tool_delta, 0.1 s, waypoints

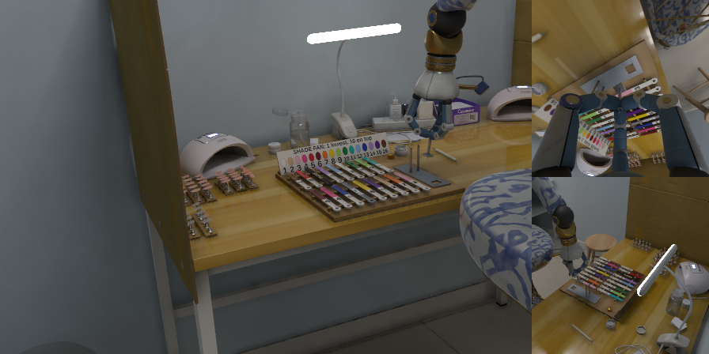R 326 367 1228, -10 99 5, -63 -2 -78, 1, tips 0 -9 132, 7 4 132, -7 4 132. Base. Camera 477, -2 33 94, 100 8 0

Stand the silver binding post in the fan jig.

R525509530500503500499t500506496i492494494m507496495 B501500500
